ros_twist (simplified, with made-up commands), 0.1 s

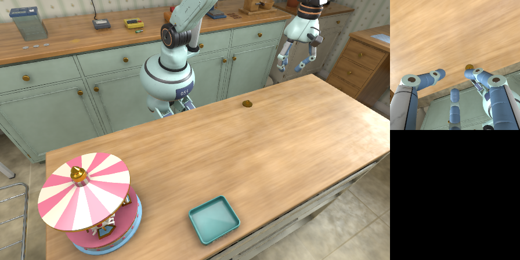R 562 -43 222, 1 -1 -100, -96 -28 0, 41, tips 0 -29 147, 25 14 147, -25 14 147. Base. Camera 762 -722 548, -46 52 -71, 73 69 3

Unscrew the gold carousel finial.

twist: {linear: {x: 0.000, y: 0.000, z: 0.100}, angular: {x: 0.00, y: 0.00, z: 0.00}}
gripper: {position: 0.042}
thumb: {thumb_x: 0.000, thumb_y: 0.000, thumb_z: 0.000}
index: {index_x: 0.000, index_y: 0.000, index_z: 0.000}
middle: {middle_x: 0.000, middle_y: 0.000, middle_z: 0.000}
cmd_vel: {linear: {x: 0.000, y: 0.000}, angular: {z: 0.00}}
